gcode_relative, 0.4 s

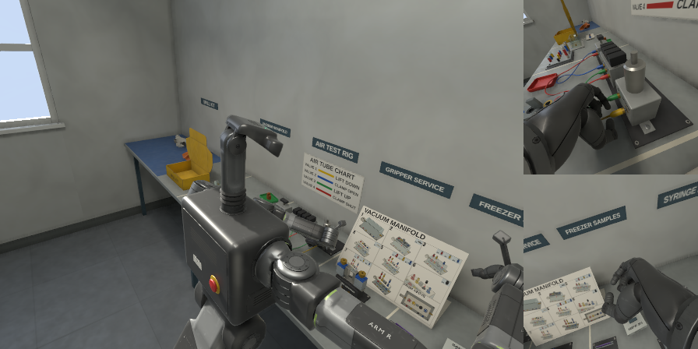R 514 -445 370, 39 67 -64, 87 -49 1, 8, tips 17 31 106, 18 64 108, 6 43 74, -10 41 66, -21 39 59. L 582 168 35, 43 8 -90, 0 -100 -9, 9, tips 13 -31 105, 17 -66 109, 7 -45 62, -10 -43 55, -22 -42 51. Base. Camera -355 -565 924, 56 72 -41, 80 -60 3

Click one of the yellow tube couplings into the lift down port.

T1 G91 G1 X0.0 Y-0.3 Z-0.1
T2 G91 G1 X-9.5 Y0.6 Z-0.6 A-0.4 B0.9 C-0.3 S7.0
T2 M100 (thumb) 3.0 0.0 1.0
T2 M100 (index) 0.4 3.4 -0.5
T2 M100 (middle) 0.0 1.3 9.1
T2 M100 (ring) 0.2 2.8 8.5
T2 M100 (little) 0.1 3.0 5.6
